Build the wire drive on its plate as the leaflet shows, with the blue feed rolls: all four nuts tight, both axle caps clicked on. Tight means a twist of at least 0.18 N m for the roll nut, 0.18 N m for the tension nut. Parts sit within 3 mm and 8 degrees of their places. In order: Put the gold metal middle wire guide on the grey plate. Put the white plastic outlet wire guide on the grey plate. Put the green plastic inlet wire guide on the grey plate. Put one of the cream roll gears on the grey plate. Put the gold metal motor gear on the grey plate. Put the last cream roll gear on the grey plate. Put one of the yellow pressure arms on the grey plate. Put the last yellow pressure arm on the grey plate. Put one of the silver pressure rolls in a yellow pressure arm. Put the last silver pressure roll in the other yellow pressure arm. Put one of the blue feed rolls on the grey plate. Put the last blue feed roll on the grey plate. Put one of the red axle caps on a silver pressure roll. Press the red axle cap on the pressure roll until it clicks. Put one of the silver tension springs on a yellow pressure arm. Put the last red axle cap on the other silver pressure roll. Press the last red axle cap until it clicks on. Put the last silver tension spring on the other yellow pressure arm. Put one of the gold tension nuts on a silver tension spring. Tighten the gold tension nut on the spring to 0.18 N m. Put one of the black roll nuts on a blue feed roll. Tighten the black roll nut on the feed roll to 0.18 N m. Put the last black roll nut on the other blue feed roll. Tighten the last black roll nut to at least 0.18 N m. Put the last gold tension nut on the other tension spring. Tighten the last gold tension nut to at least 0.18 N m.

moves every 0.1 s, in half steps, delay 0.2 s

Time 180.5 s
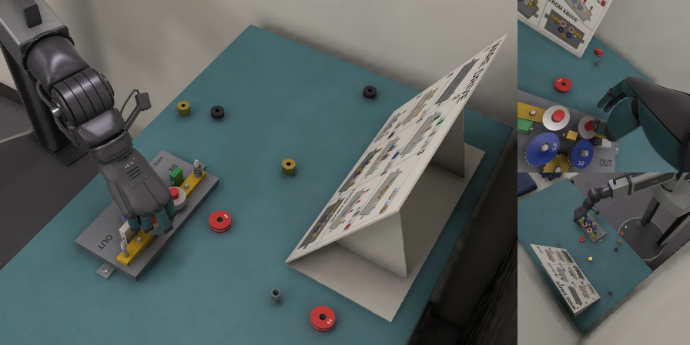C551 R460704389500600500568500427027t516526623i524567623m506568623r491531578l482532570e424651425

R607500441
R615500434
R614500436
R607500441
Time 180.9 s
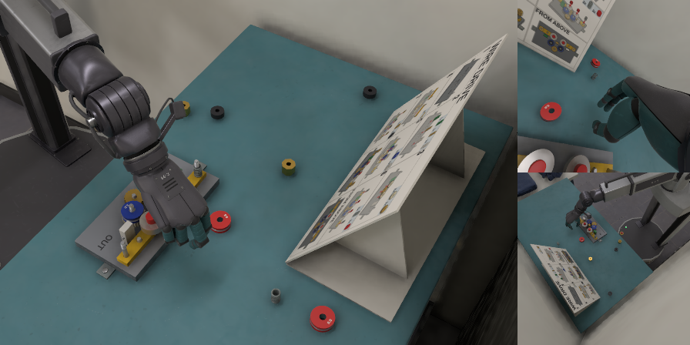C551 R479702379500600500568500427026t515527622i524568623m506568623r491531578l482532570e444651413

R597502446
R576514458
R552526469
R528528483
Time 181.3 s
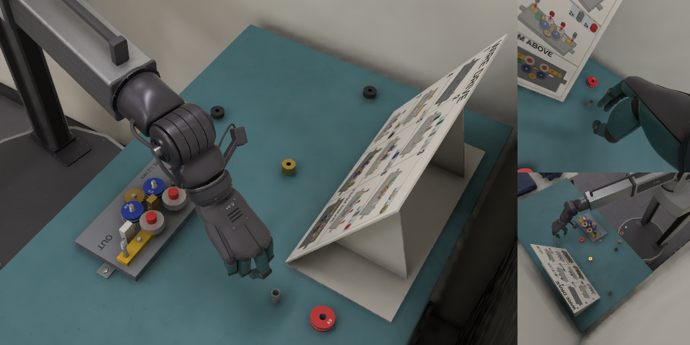C551 R500702367500600500568500427026t515527622i524568623m506568623r491531578l482532570e463652401

R514520492
R504512497
hold
hold
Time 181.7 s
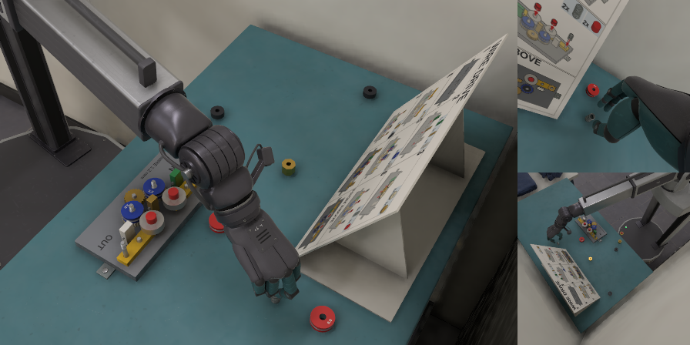C551 R506708363500600500568500427026t515527622i524568623m506568623r491531578l482532570e467656399

hold
hold
R501512498
R504526497
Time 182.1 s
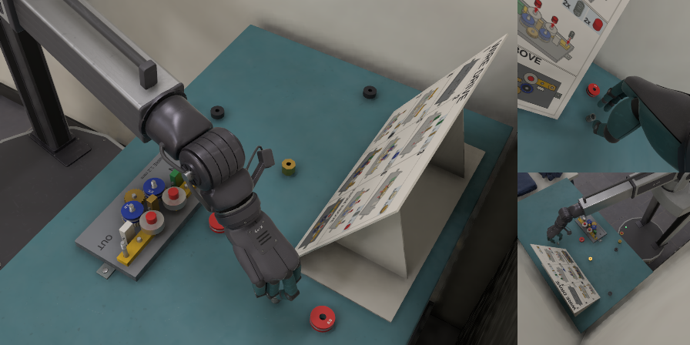C551 R506708364500600500568500427026t515527622i524568623m506568623r491531578l482532570e466656399

R504538497
R501542498t500501500m500499500
R500532500t500504500i500497500m500496500
R500518500
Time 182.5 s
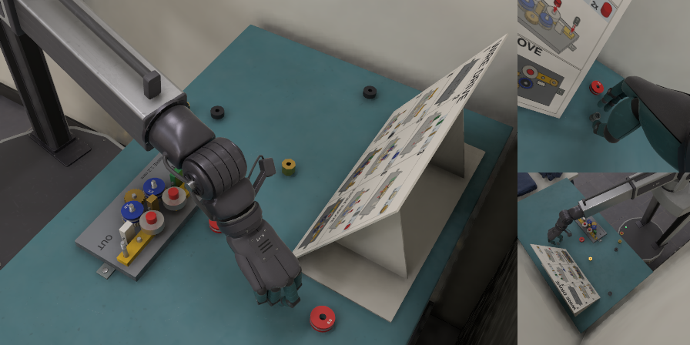C551 R507716363500600500568500427026t515527622i524568623m506568623r491531578l482532570e467662398

R500506500t500504500i500497500m500496500
Rt500503500i500496500m500496500
Rt500503500m500496500
Rt500503500i500496499m500496500
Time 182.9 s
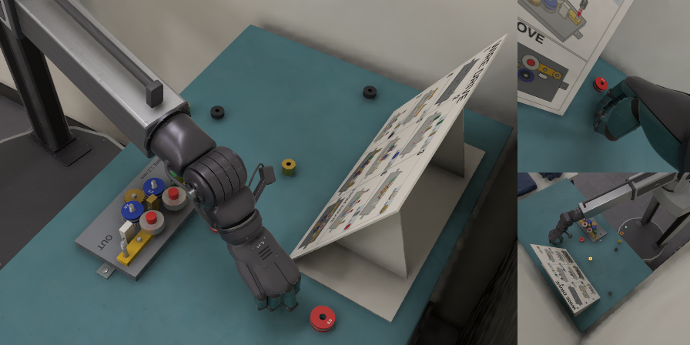C551 R507717363500600500568500427016t515532622i524563623m506563623r491531578l482532570e467664398

Rt500503500i500496499m500496500
Rt500503500m500496500
Rt500499500i500499500m500495500
Rm500501500
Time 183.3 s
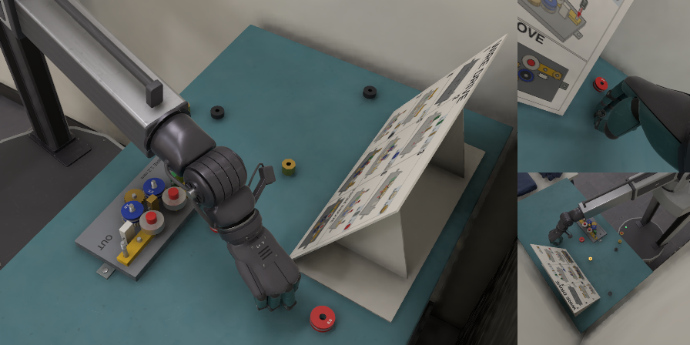C551 R507717363500600500568500427010t516534622i524559622m506559623r491531578l482532570e467664398

Ri500502501
Rt500505499m500498499r500500498
Rt500508498i499501500m500495498r501499496l501499497
Rt500508498i499499500l502499496
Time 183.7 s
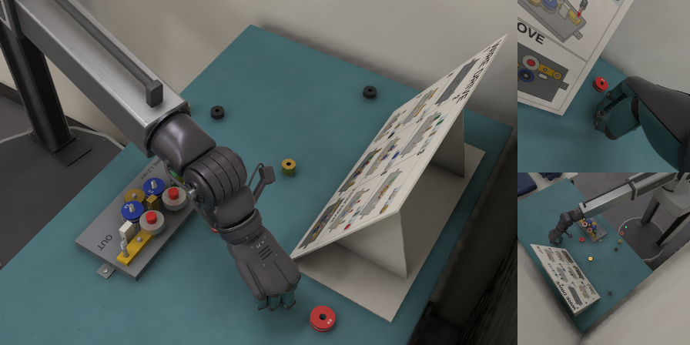C551 R507717363500600500568500427010t516534621i524561623m506558623r491531578l482532570e467664398

R499498497t500505499r500499496
R501486498r500499496l501499496
R500472500r500499496l501499496
R500466500r500499496
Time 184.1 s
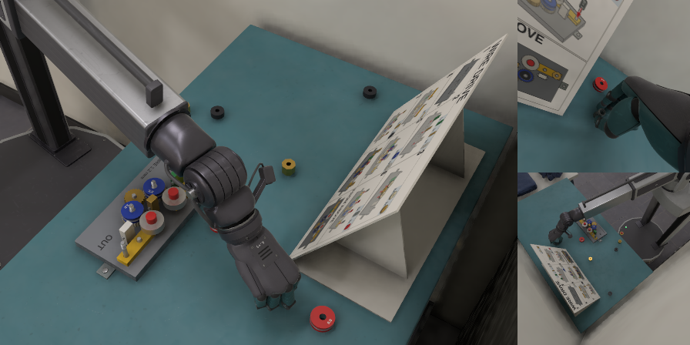C551 R507716363500600500568500427008t516536621i523562623m506557622r492530574l483531565e467663398

R500468500t500505498r500499496l501500497
R500480500r500499496
hold
hold
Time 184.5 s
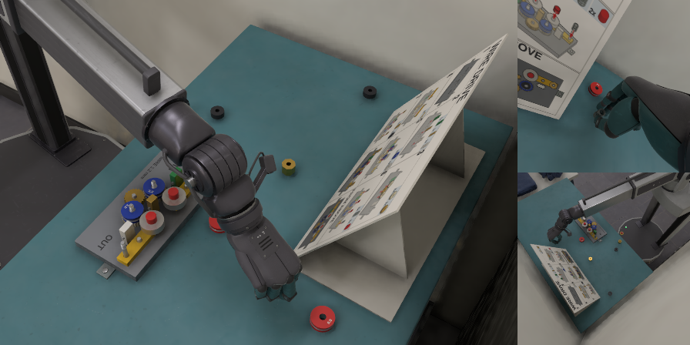C551 R507710363500600500568500427008t516536621i523561623m506557622r492529570l484531561e467658399

Rr500500497 B499500500
B494498500
B486496500
B484496500
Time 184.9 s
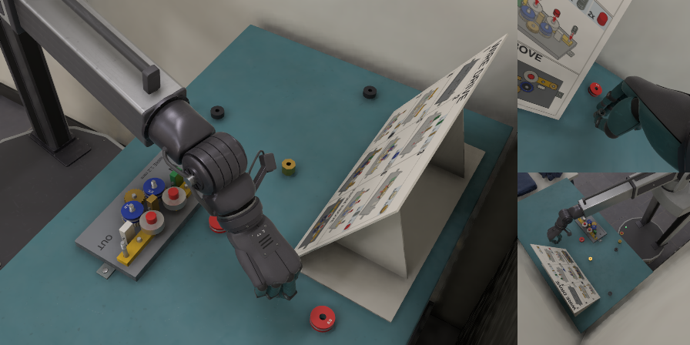C551 R506711364500600500568500427008t516536621i523561623m506557622r492529568l484531560e466658399

hold
R501500498
hold
hold
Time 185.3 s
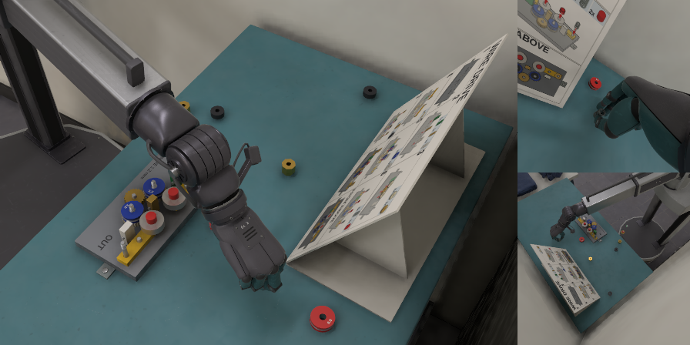C551 R502710366500600500568500427008t516536621i523561623m506557622r492529568l484531560e463658401

hold
R493488501500498500500
R485474503500492500500
R458450509500480500500
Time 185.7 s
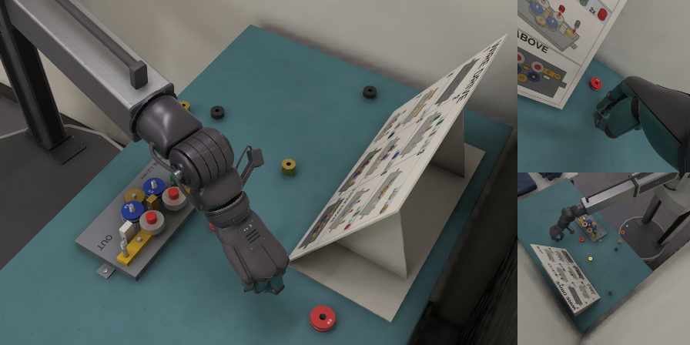C551 R502709366500600500569500428008t516536621i523561623m506557622r492529568l484531560e462657401

R429434515502466501500
R399444521502452501500t499505498
R377468527502440501500i500498499m500496499
R364486529500434500500r500500497l500501500
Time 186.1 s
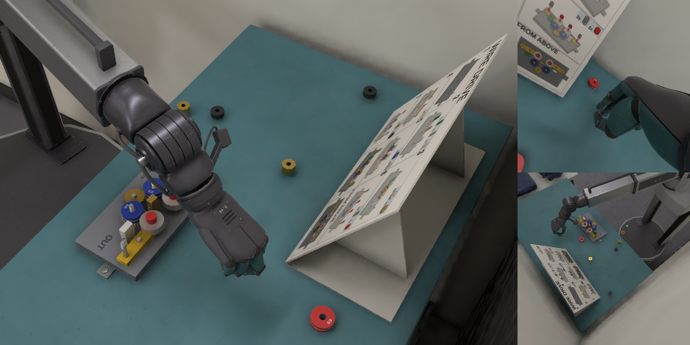C551 R485698370500600500586500449008t515536621i523561623m506557622r492529568l484531560e447648400

R363496531500432500500
R371500529503438499500
R387500526504444500500
R411504519503456502500
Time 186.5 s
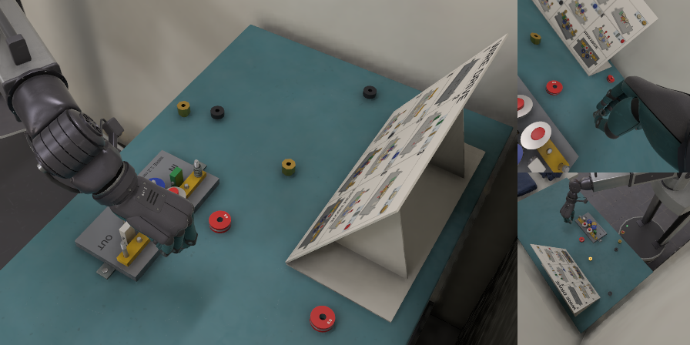C551 R461697376501600499599499488008t515536621i523561622m507557623r492529567l483531559e420646397

R438508513502468501500
R464512507502480501500
R483516502
R496512500
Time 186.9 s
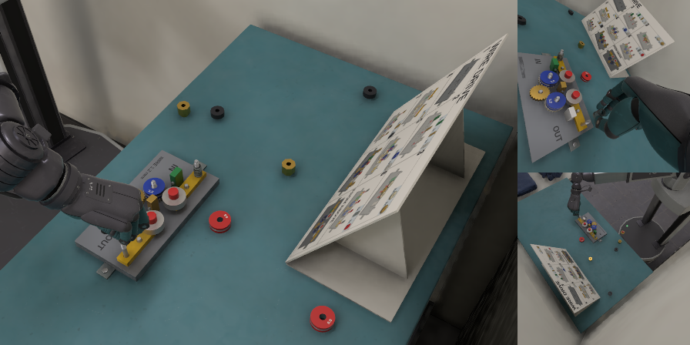C551 R446698379501600500599499514008t515536621i523561622m507557623r492529567l483532559e408647394

R498506499501500503500
hold
hold
hold
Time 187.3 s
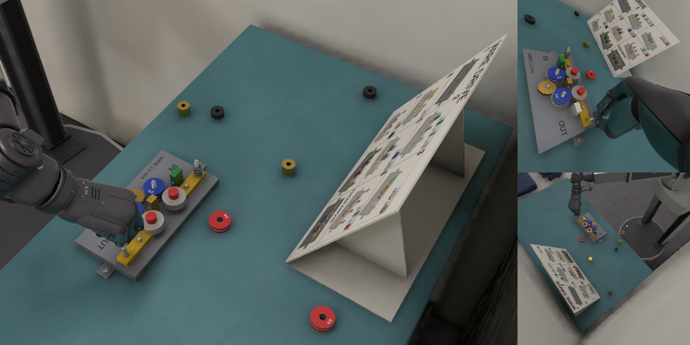C551 R446700379500600500599500514008t515536621i523561622m507557623r492529567l483532559e408648394

R501502498
R503506495
R503508495
R502510497
R501512498
R500512500
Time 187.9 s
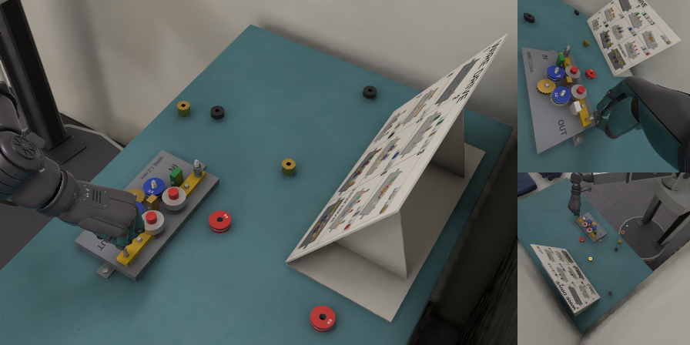C551 R446701379500600500599500514008t515536621i523561622m507557623r492529567l483532559e408650393

R500510500t500506499m499495498r499501498l501499500
R500510500
R501512498
R501512498
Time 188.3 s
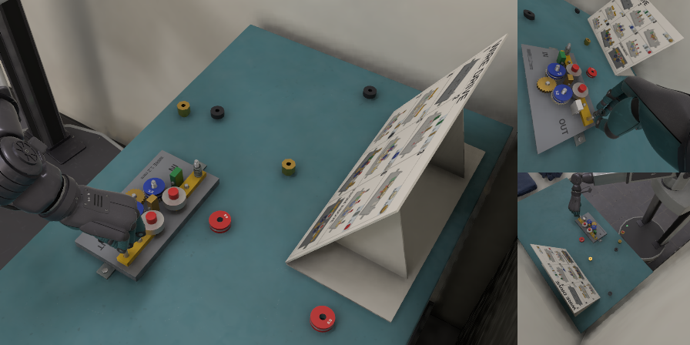C551 R446703379500600500599500514008t515536621i523561622m506557623r492529566l483531559e408652393

R500512500
R500512500t500505498i500499500m500497498
R501512498t500503499i500500501m500498499r499500500l501500503
R501512498r500500501
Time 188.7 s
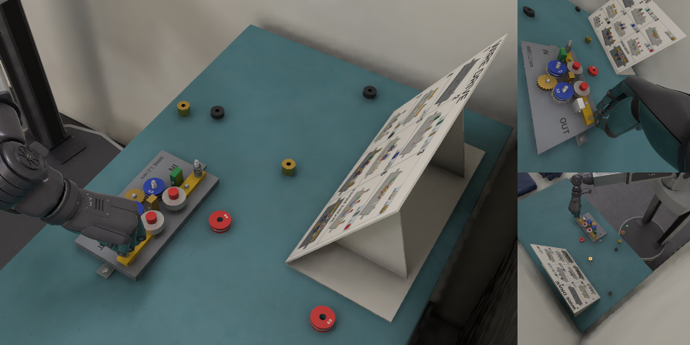C551 R446706379500600500599500514008t515536622i523561622m506556623r492529566l483531558e408654393

R501512498i500499500r500500501l500500504
R501512498t500504498i500498499m500497499
R500510500
R500510500
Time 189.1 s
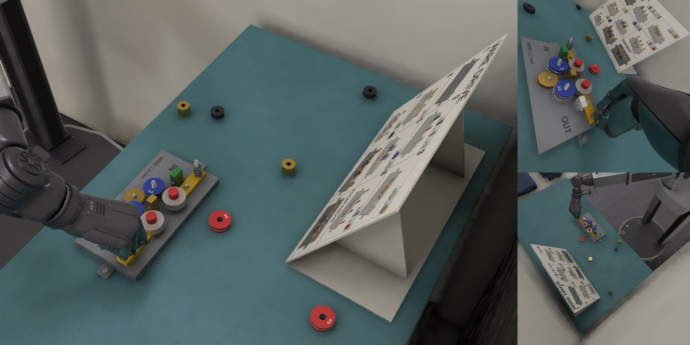C551 R446708379500600500599500514008t516536622i524562623m506556623r492529568l483530561e408656393

R501512498
R501512498
R500510500
hold
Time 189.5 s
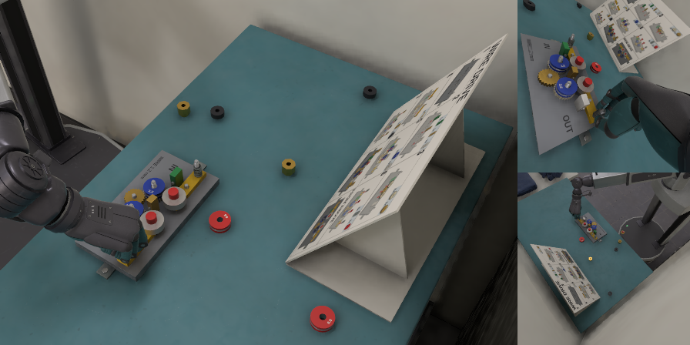C551 R446711379500600500599500514008t516536621i524561622m506556622r492529568l482530561e408658393

hold
hold
R501500498t500502499i500499500m500499499r499500500
R503498499t500499500i500499500m500499500r500500501l501500500
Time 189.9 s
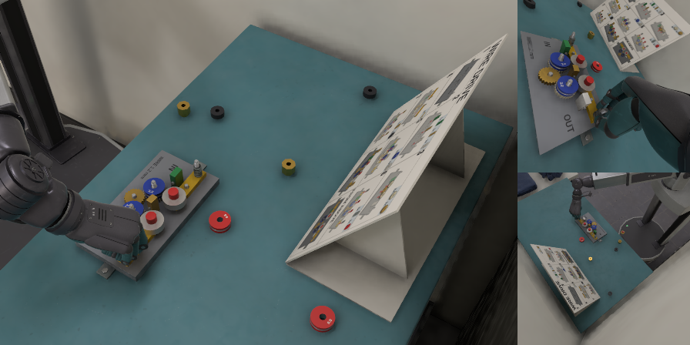C551 R446711379500600500599500514008t516536621i524562622m506556623r492529568l482530561e408658393

Ri500501500m500501500r500500499l500500499
Rr500500499l500500499
Rt500499500i500502500m500502500l500500501
R500498500i500502500m500502500l500500501
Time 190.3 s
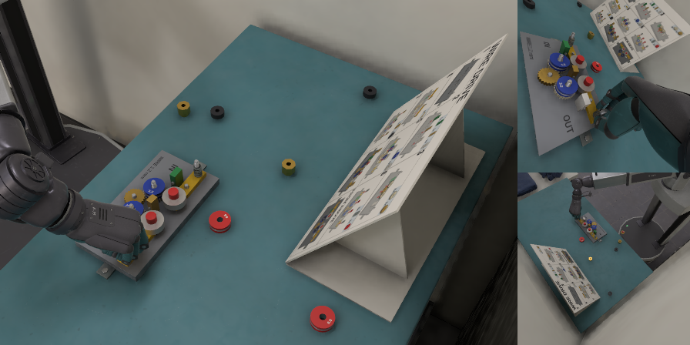C551 R446711379500600500599500514010t516534621i524563622m506557623r492529568l482530561e408658393

R500490500t500497500i500503500m500503500
R500484500t500496500i500503500m500505500r500501503l500501502
R501482498i500503500m500507500r500501504l501501506
R501484498t499497500r500502505
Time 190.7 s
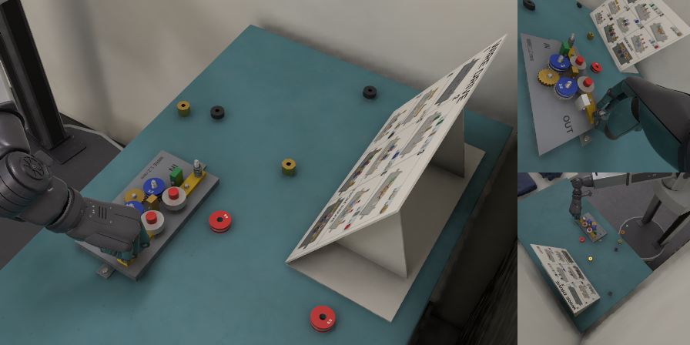C551 R446709379500600500599500514016t516532621i524565622m506560623r492530569l482530562e408656393

R501490498r500501503l501501506
Rt499499501i500499501r499501503l500501505
Rr499500502l500501502
Rr499500502l500501502
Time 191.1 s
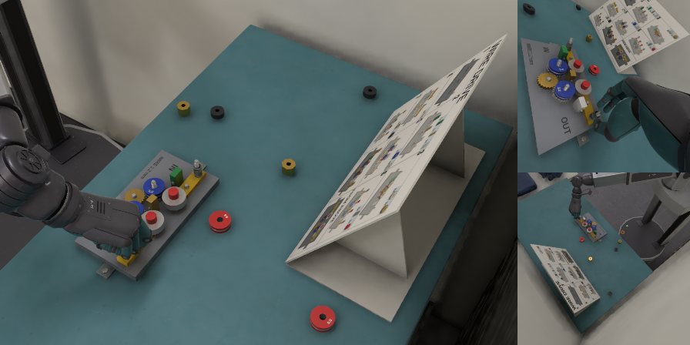C551 R446707379500600500599500514022t515529621i524567623m506566623r492531575l482531568e408655393

Rr500500501l500501502
Rt500496501i499506501m500498499
Rt500484502i497518500m499490495
Rt500471502i495529498m499477480
Rt501468499i496531495m500475470r500500501
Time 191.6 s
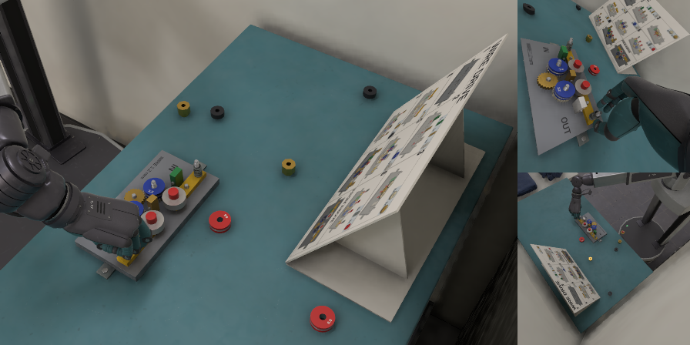C551 R446707379500600500599500514024t515527623i524569624m506565622r491532577l481532570e408655393

Rt500475498i494521495m501484473
Rt500486497m501492482
Rm501497492
Rm500498496l501500500
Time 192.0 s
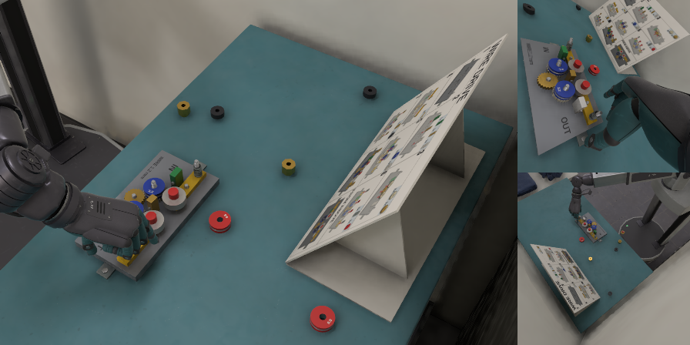C551 R446707379500600500599500514063t515492623i517602619m506539591r491532578l481532571e408655393

R500498500t500501500i499498501
R500488500t500505500i500495501
R500476504501498498500t500508500i500492502
R504466521501494498500t500510500i500491502
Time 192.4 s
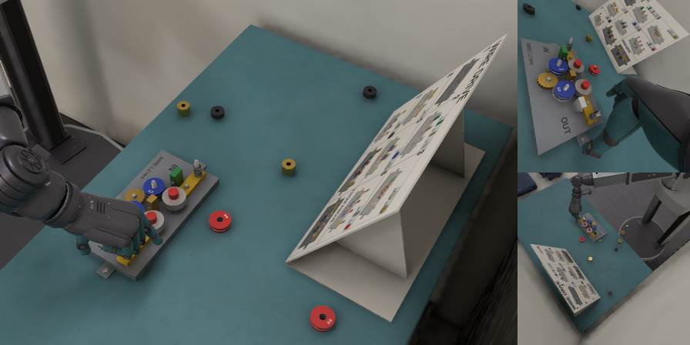C551 R446707379500600500599500514063t515491622i515602619m506537587r491532578l482532570e408654393

R509464542500488500500t500511500i500495502
R515474571500478500500t500511500i500496501
R518490595500468500500t500511500i500495501
R521500615500462500500t500510500i500492501
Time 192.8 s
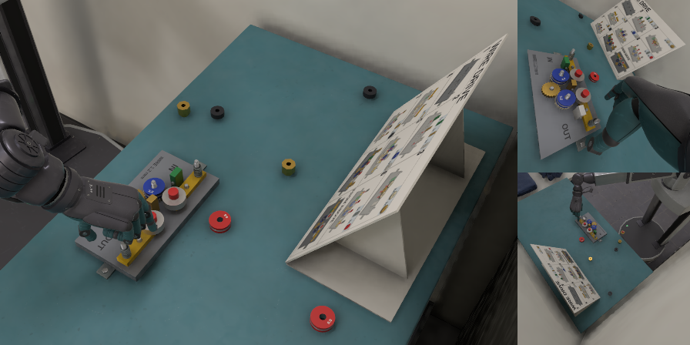C551 R448699388500600500597500523045t515504622i515593621m506537587r491532578l482532570e410648399

R524502626502460501500t500507500
R524500628502460501500t500505500i499492501
R524500628502460501500t500504500i499491501
R525500631503458499500t500504500i500491500
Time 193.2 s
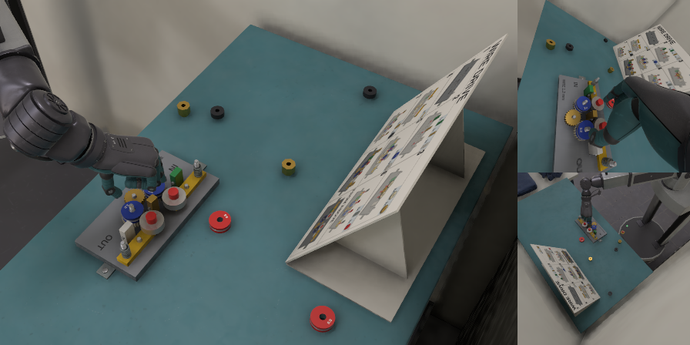C551 R452699410500600499589500546032t515514622i516586622m506537587r491532578l482532570e416648417

R525502635503456499500t500504500i500495500
R524502633502458501500t500505500i500495500
R524502626502460501500t500501500i500498500m500499499r500499499
R522502613503462499500t501505499i501493500m500498496r500499496l501500497
